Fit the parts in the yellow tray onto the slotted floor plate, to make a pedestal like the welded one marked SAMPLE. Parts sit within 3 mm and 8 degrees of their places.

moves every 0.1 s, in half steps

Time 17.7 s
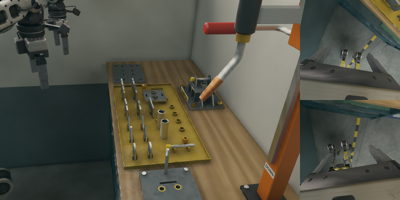C530 R424596435500600500552500414110e391556372 L411611536500600500551500414110e347587549

hold
B502500497
B509500487
B518500475
L504502499 B527499462
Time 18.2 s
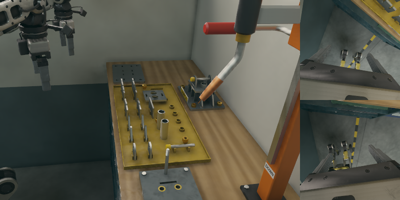C530 R427596432500600500547500412110e392556371 L420611534500600500547500412110e354587549

R502502500 B535498451
B542498442
R502500498 B546498435
L502500500 B550497430
R500500498 B552496426
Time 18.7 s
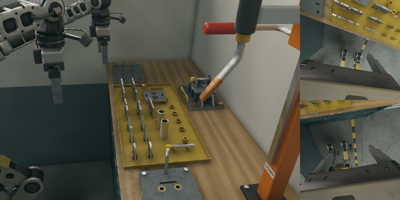C530 R442596418500600500527500404110e394556366 L456611519500600500527500404110e398587547

L502500498 B553496425
B553496426
B550497429
B546497434
B541497442
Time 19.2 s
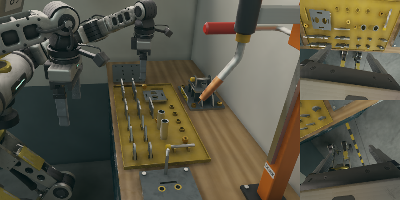C530 R456596393500600500498500400110e395557358 L500611486500600500498500400110e449587532

L498500500 B535498451
B527499462
B518500473
R498498502 L498498502 B509500486
L499498504 B503500491
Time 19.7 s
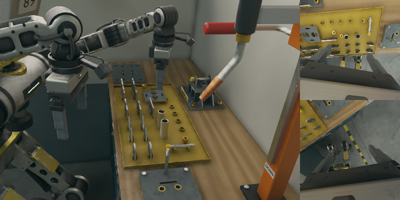C530 R459596383500600500487500401110e395556355 L513611470500600500487500401110e470587520

R500500502 B500500481
L500500498 B499500465
B500500454
R498500498 B501500456
B501500470
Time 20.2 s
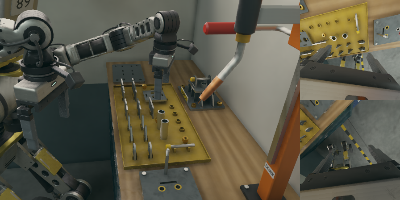C530 R449596374500600500475500403110e382556354 L513611454500600500475500403110e477587508

B500500488
R502500502 L501500504
hold
hold
hold
hold
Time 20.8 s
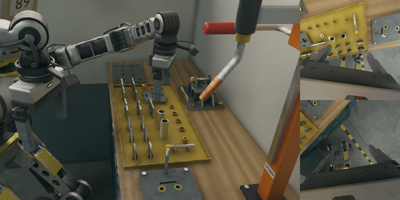C530 R448596373500600500473500404110e380556354 L513611452500600500473500404110e478587507

R500494500 L500494500
R500482500e500482500 L500482500e500482500
R500468500e500466498 L500468500e500466502
R500456500e500456500 L500456500e500456500
R500448500e501454504 L500448500e498452496
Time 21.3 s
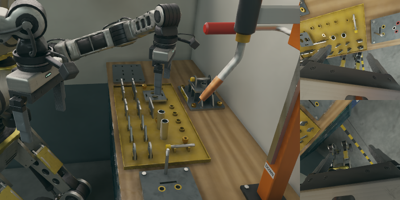C530 R448589373500600500473500404110e380550354 L513604452500600500473500404110e478581507

R500448500e501456504 L500448500e498454496
R500456500e500460500 L500456500e500458498
R500464500e500460498 L500462500e500462500
R500464500e500460498 L500462500e500460502
R500460500e500460500 L500460500e500460500
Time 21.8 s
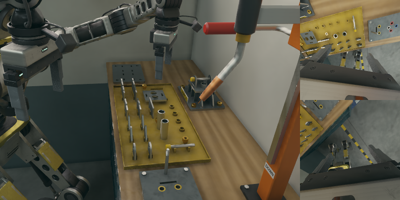C530 R448577373500600500473500404110e380539354 L513592452500600500473500404110e478569506

R500460500e500460500 L500462500e500460500
R500464500e500460498 L500466500e500462502
R500474500e498464496 L500474500e503468506
R500488500e499480496 L500488500
hold
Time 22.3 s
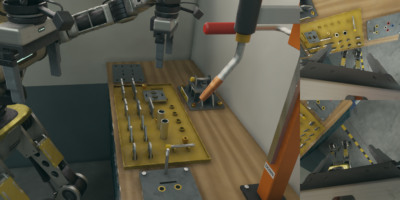C530 R448569373500600500472500404110e380529354 L513584452500600500472500404110e478560507

hold
hold
hold
L501510508500496500460e500498512
L502524518500490500460e500498530
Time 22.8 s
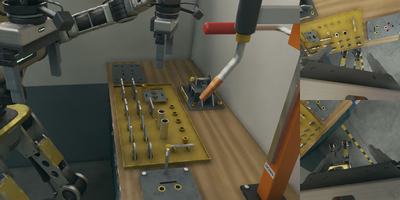C530 R448569373500600500473500404110e380530354 L513585452500600500473500404110e478560508

L503546536500482500460e499500555
L505570552500472500462e495504573
L507590572500460500500e495524587
L509600586498452500500e494542594
L510606592498450500500e488552594
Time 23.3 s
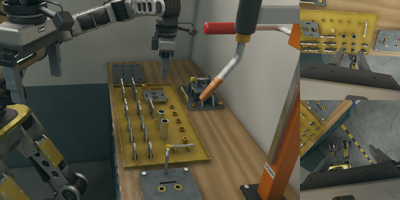C530 R448569373500600500473500404110e380530354 L515606468501600500504500400042e477565528

L510606593500450502500e482548583
L509606590500456502500
L509606584500466500500
L507606568500478500500
L506604550500486500500
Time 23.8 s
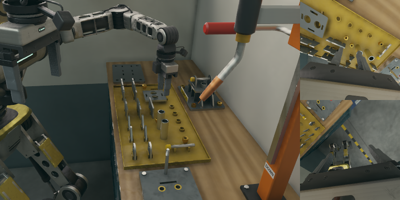C530 R448569373500600500473500404110e380530354 L517635491500600500539500408042e472579547

L504594532
L502580516
L501556506
L500532502
L500514500
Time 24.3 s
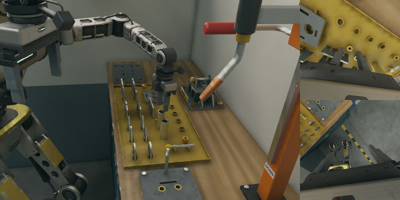C530 R448569373500600500473500404110e380530354 L518653496500600500542500409042e471587550

hold
hold
hold
L500510500
L500522500
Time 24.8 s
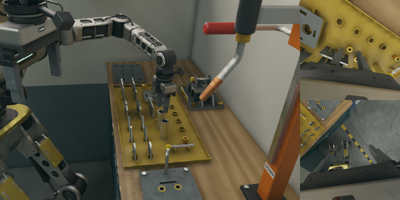C530 R448569373500600500473500404110e380530354 L518655496500600500542500409042e471587549

L498532500502500500500
L500530500
L500520500
hold
hold
hold
